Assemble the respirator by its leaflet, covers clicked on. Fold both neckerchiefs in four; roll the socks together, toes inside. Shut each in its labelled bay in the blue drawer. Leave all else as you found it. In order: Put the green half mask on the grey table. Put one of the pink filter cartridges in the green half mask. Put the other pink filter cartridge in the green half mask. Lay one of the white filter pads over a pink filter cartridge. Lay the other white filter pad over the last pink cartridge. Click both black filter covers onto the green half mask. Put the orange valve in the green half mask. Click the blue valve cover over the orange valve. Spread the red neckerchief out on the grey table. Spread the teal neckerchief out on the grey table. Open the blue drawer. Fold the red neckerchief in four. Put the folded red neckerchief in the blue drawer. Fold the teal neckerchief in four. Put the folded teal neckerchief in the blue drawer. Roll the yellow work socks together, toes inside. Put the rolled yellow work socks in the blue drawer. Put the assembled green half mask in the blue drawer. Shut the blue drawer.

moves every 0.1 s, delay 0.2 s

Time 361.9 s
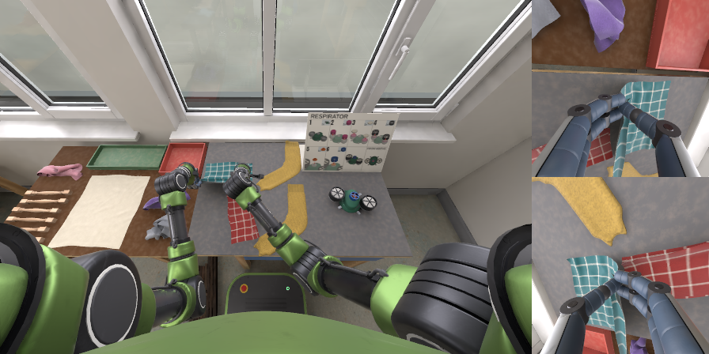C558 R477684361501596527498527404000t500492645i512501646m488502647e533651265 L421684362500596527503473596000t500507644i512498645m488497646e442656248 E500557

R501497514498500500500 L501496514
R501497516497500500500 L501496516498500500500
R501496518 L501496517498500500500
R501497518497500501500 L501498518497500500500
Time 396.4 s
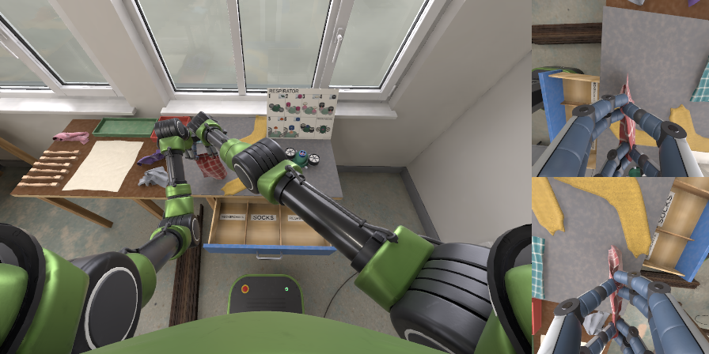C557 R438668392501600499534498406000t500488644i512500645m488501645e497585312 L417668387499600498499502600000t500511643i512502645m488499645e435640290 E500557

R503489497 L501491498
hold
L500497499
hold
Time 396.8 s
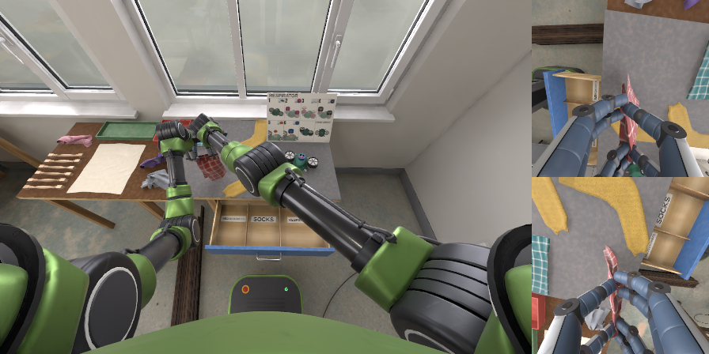C558 R439676389501600499534499406000t500488644i512500645m488501645e498593310 L418676384499600498499502600000t500511643i512502645m488499645e436647287 E500557

hold
hold
L501498499
hold
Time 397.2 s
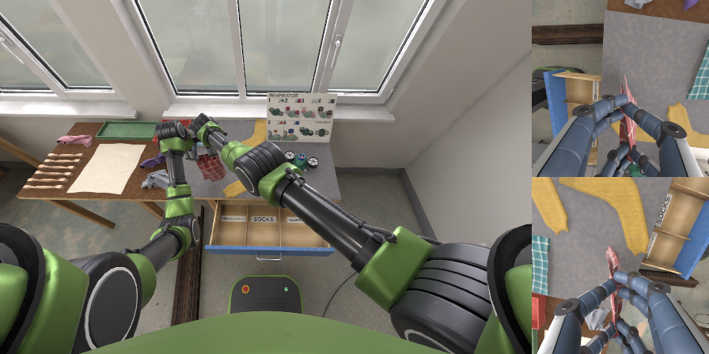C558 R439676389501600499534499406000t500488644i512500645m488501645e498593309 L418676384499600498499502600000t500511643i512502645m488499645e436647287 E500557

hold
hold
hold
hold
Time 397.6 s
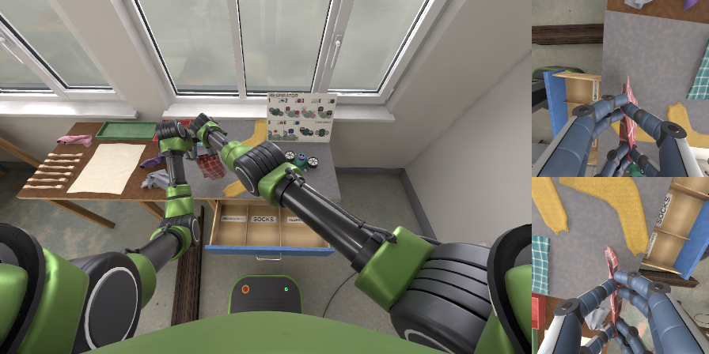C558 R438673388501600499534499406000t500488644i512500645m488501645e497591308 L417673383499600498499502600000t500511643i512502645m488499645e435644286 E500557

hold
hold
hold
R504498493500501500500e507530492 L502498494
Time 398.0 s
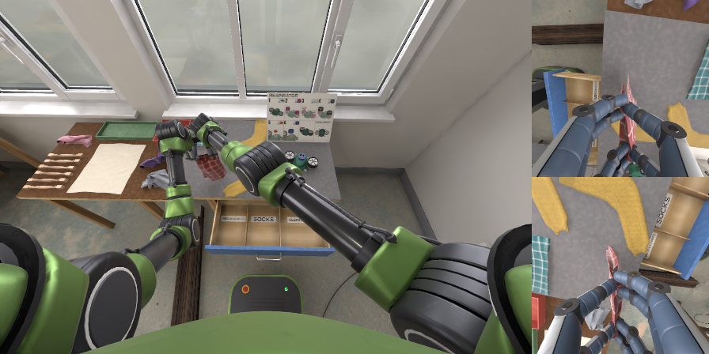C558 R438673388501600499534499406000t500488644i512500645m488501645e497590308 L417673383499600498499502600000t500511643i512502645m488499645e435644285 E500557

R505497488 L504497490
R507497482500501500500 L505496486500501500500
R509495475499502500500 L507495479499502500500
R511495468499503500500 L509495472499503500500
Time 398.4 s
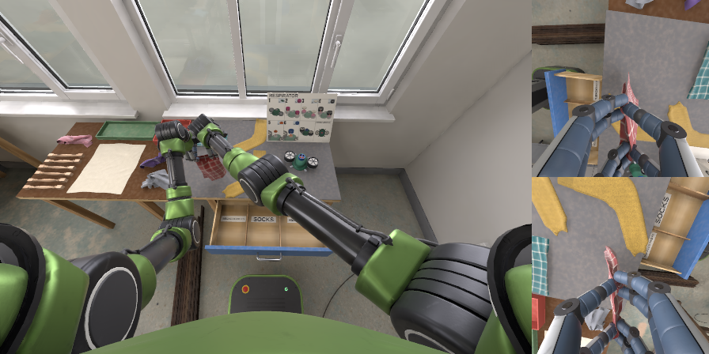C558 R439673385501600499534499406000t500488644i512500645m488501645e501604304 L418673380499600498499502600000t500511643i512502645m488499645e436645283 E500557

R513495462499503500500 L511495466499503500500
R514496458499504500500 L512496462499504500500
R514496457498504500500 L512497460498504500500
R514498457498504499500 L512499460498504500500
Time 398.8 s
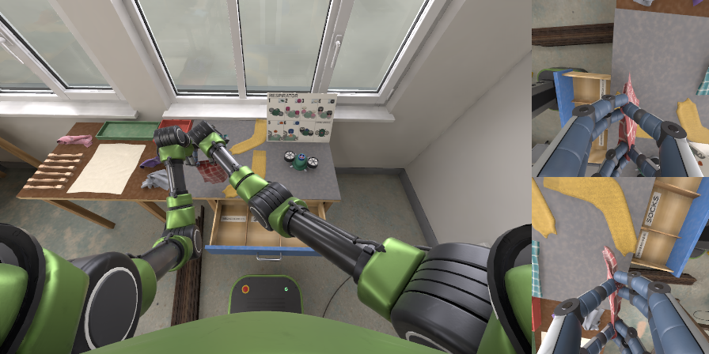C558 R442672374500600498530498405000t500488644i512500645m488501645e506621294 L421672370499600497503503600000t500511643i512502645m488499645e438649276 E500557

R513499457498504499500 L513500460498504500500
R513501457498504499500 L513501460498504500500
R513503457498504499500 L513502460498504500500
R514504457498504499500 L513504460498504500500
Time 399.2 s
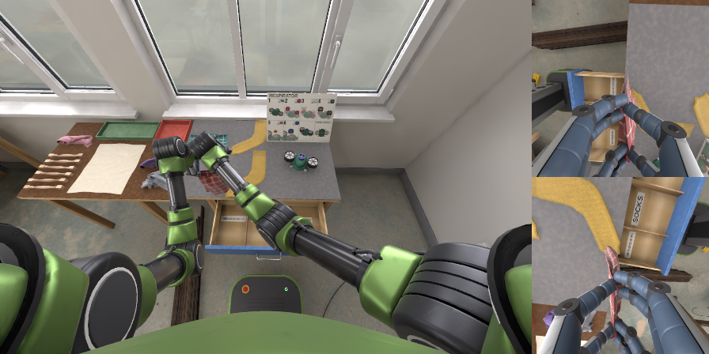C558 R447671360501600496526496403000t500488644i512500645m488501645e511632285 L425672357499600496507504600000t500511643i512502645m488499645e440653266 E500557

R514505457498504500500 L513505460498504500500
R513506457498504500500 L513507460498504500500
R513508457498504500500 L513508460498504500500
R513509457498504499500 L513509460
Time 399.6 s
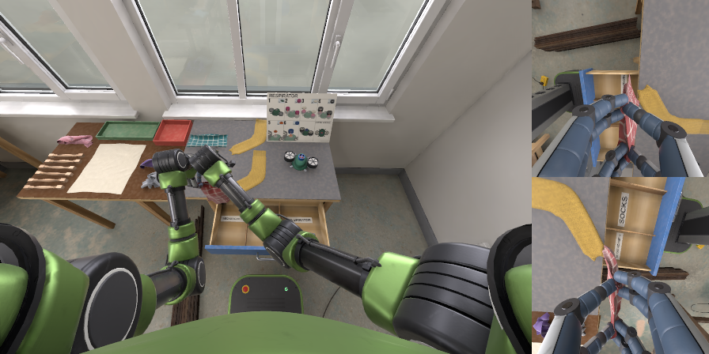C558 R451673345501600494521494402000t500488644i512500645m488501645e516641276 L429673344499600494512506599000t500511643i512502645m488499645e443656254 E500557

R513510457498504499500 L513510460499504500500
R513511457498504499500 L513512460499504500500
R513513457498504499500 L513513460498504500500
R513514457498504500500 L513514460498504500500
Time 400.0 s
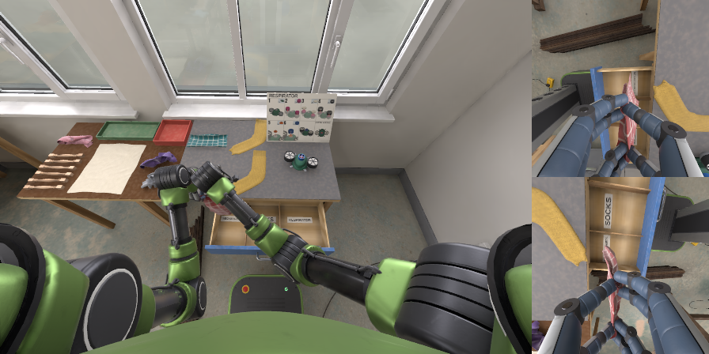C558 R455677331501600492516492402000t500488644i512500645m488501645e522647267 L433677331499600493516507598000t500511643i512502645m488499645e445657241 E500557

R513515460498504500500 L512514463498504501500
R512514464499504500500 L511514466
R510512470499503499500 L509512472499502500500
R507509476 L507510478499502500500
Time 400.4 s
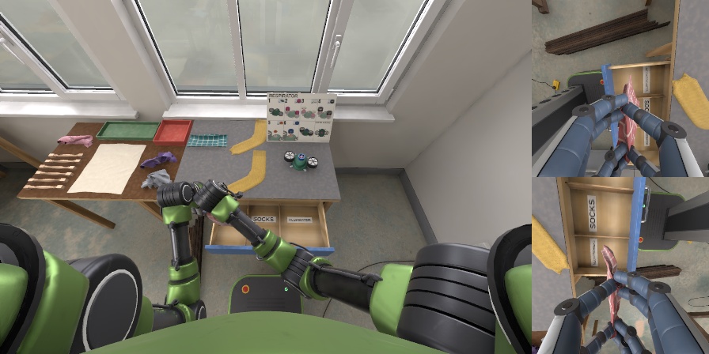C558 R461683322501600491511491401000t500488644i512500645m488501645e530652263 L439683322498600491521509597000t500511643i512502645m488499645e449657231 E500557

R505506485499501500500 L505506486
hold
hold
hold
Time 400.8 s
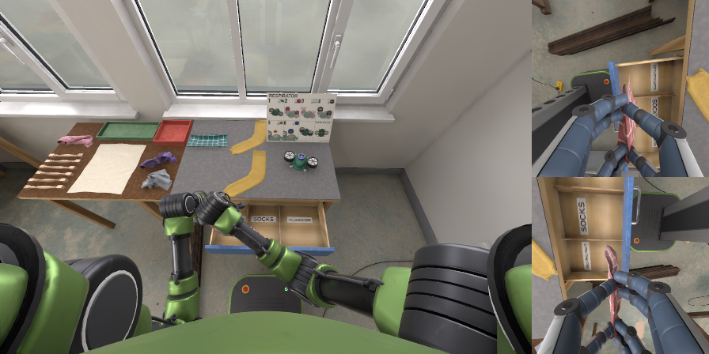C558 R462686316501599490510490401000t500488644i512500645m488501645e533654260 L441686317497599490523510597000t500511643i512502645m488499645e450656224 E500557

hold
hold
hold
R500500499
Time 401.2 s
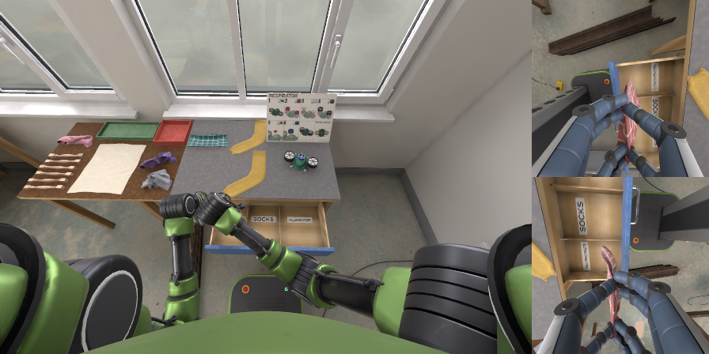C558 R462686316501599490510490401000t500488644i512500645m488501645e533654259 L441686317497599490523510597000t500511643i512502645m488499645e450656224 E500557

hold
hold
hold
hold
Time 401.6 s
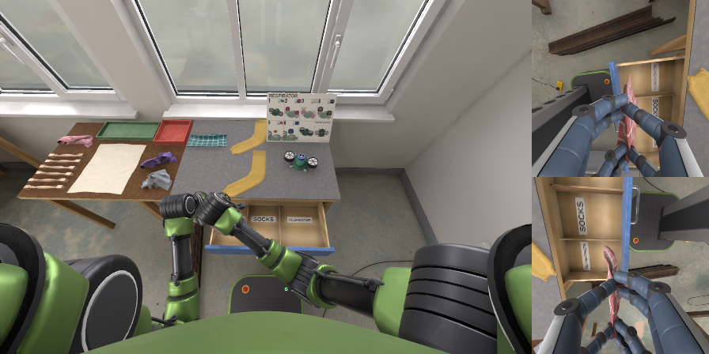C558 R462686316501599490510490401000t500488644i512500645m488501645e533654260 L441686317497599490523510597000t500511643i512502645m488499645e450656224 E500557

R501499499
hold
R501502499e499503501 L500502499e500503500
R501509499e499510501 L500509499e500510500
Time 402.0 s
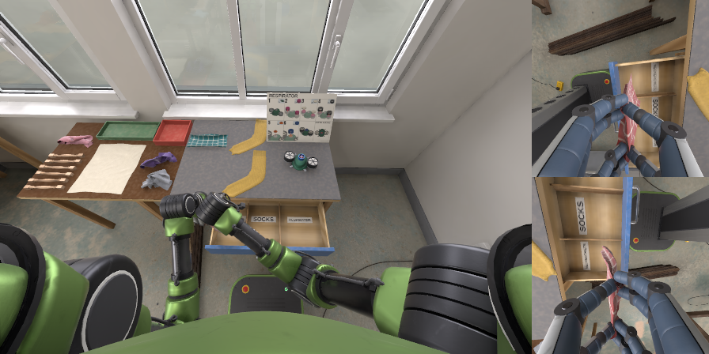C558 R462686316501599490510490401000t500488644i512500645m488501645e533654259 L441686317497599490523510597000t500511643i512502645m488499645e450656224 E500557

R501518499e500518500 L501518499e500519500
R501526499e500524500 L501526499e500524499
R501531499e501527499 L501531499e500526498
R501530499e501527500 L501530499e500526499
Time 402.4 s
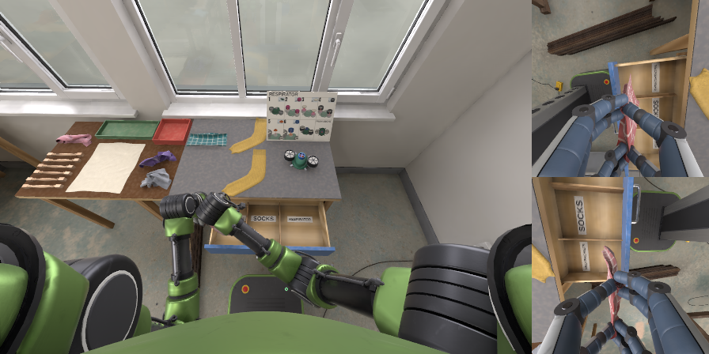C557 R460688316501599490509490401000t500488644i512500645m488501645e530655259 L438688317497599490523510597000t500511643i512502645m488499645e447657224 E500557

R501527499e500526500 L501527499e500526499
R501525499e500526500 L501525499e500526500
R501525499e500526500 L500524499e500526500
R501521499e499526501 L500521499e500527502
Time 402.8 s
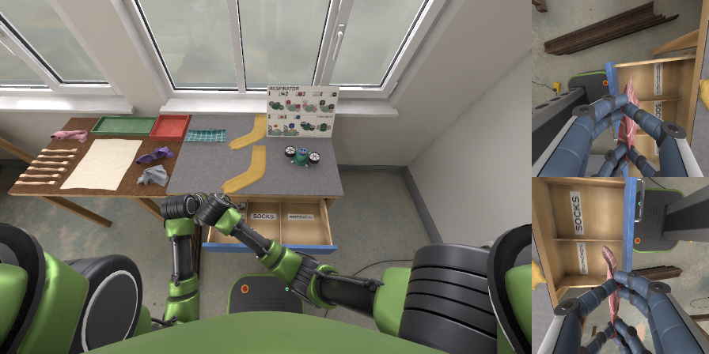C557 R460688317501599490508490401000t500488644i512500645m488501645e531654260 L439688319497599490524510597000t500511643i512502645m488499645e447656225 E500557

R501514499e498521501 L500513499e500522503
hold
L501501499
hold
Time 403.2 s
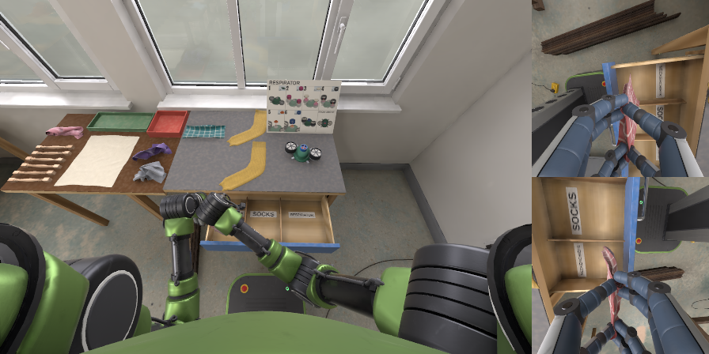C557 R458687317501599490509490401000t500488644i512500645m488501645e528655260 L436687318497599490524510597000t500511643i512502645m488499645e445657225 E500557

hold
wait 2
R501503499 L500504497
R501508497500500499500 L499508495500501500500
R500513495 L499513493
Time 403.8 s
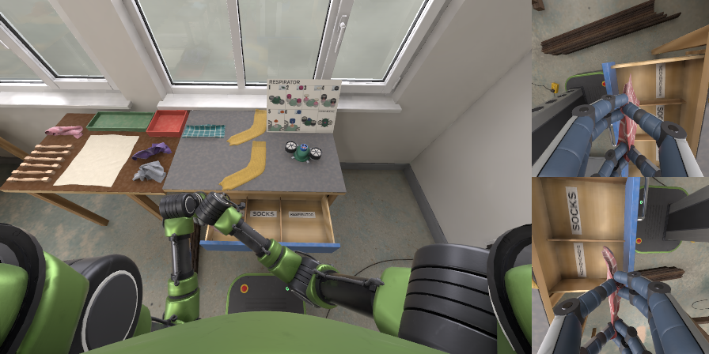C557 R458686317501599490509490401000t500488644i512500645m488501645e528654260 L436686318497599490524510597000t500511643i512502645m488499645e445656225 E500557

R499517493 L499516492
R499519492 L498519492
R499521492 L498521492
R500521494 L499521494
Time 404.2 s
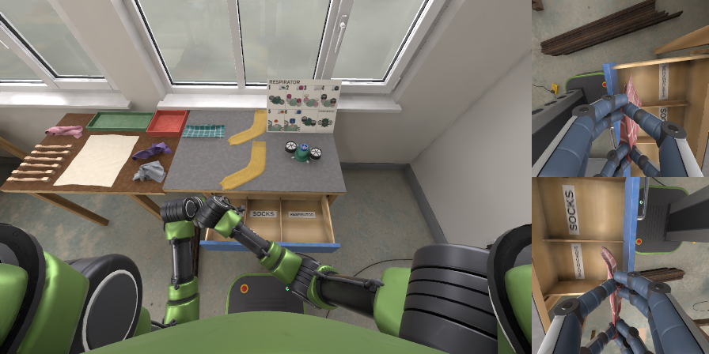C557 R458691315502599490509489401000t500488644i512500645m488501645e529654259 L436692316497599490524511596000t500511643i512502645m488499645e445655222 E500557

R500522496 L500521496
R501520501501501501500 L500520501501500500500
R501519506502500501500 L500519507503500499500
R501516512504500501500 L500516513505500499500
